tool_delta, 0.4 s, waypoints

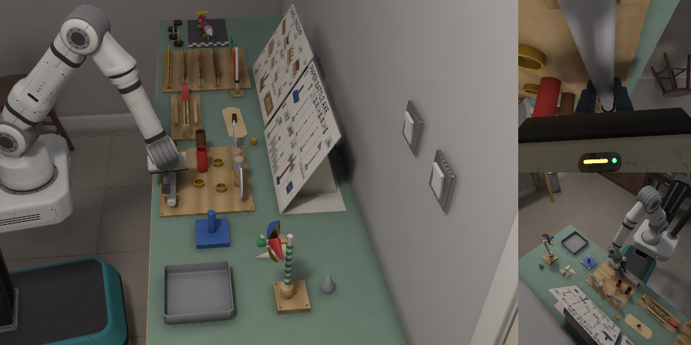R -251 1144 1478, -2 77 63, -99 6 -11, 24. Base. Camera 1167, 1 61 79, 100 -1 0

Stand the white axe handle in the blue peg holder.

R484499479501500499495
